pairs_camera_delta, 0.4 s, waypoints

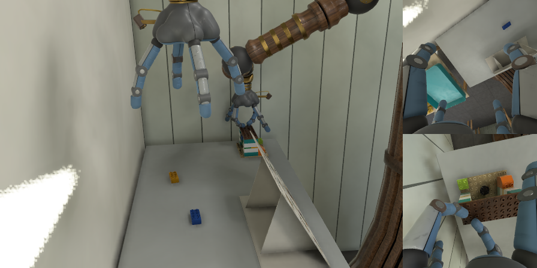R 213 -40 1887, 6 94 35, -79 25 -55, 17, tips 0 -19 166, 144 0 159, 0 18 165, -129 5 170. L -24 -82 809, 5 93 37, -29 -34 90, 195, tips 0 110 179, 110 0 179, 0 -110 179, -110 0 179. Camera 769, -5 -93 -37

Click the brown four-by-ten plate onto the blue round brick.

R: position x=+0 y=-9 z=+4 rotation rx=+1.7 ry=+2.9 rz=+1.8 grip=-4 thumb thumb_x=+0 thumb_y=+2 thumb_z=-2 index index_x=+3 index_y=+0 index_z=-2 middle middle_x=+0 middle_y=-1 middle_z=-2 ring ring_x=-41 ring_y=-15 ring_z=-45 | L: position x=+1 y=+0 z=-1 rotation rx=+0.1 ry=+0.0 rz=+0.0
